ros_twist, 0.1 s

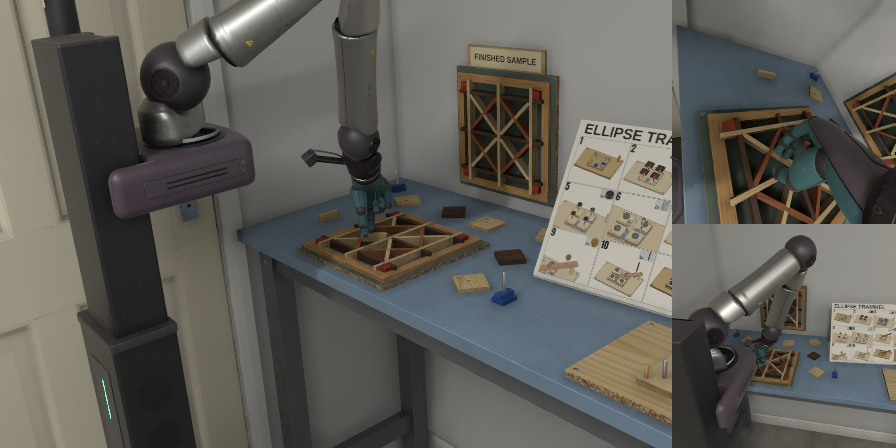R 419 -14 934, -5 -5 -100, 70 71 -7, 15, tips 15 32 124, 23 61 125, 6 62 125, -10 40 66, -22 39 59. Base. Camera -475 -1225 1508, 53 78 -35, 81 -59 -8

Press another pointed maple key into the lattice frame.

twist: {linear: {x: 0.002, y: 0.001, z: -0.038}, angular: {x: 0.00, y: 0.00, z: 0.00}}
gripper: {position: 0.016}
thumb: {thumb_x: 0.000, thumb_y: 0.000, thumb_z: 0.000}
index: {index_x: 0.000, index_y: 0.000, index_z: 0.000}
middle: {middle_x: 0.000, middle_y: 0.000, middle_z: 0.000}
ring: {ring_x: 0.000, ring_y: 0.000, ring_z: 0.000}
little: {little_x: 0.000, little_y: 0.000, little_z: 0.000}
cmd_vel: {linear: {x: 0.000, y: 0.000}, angular: {z: 0.00}}
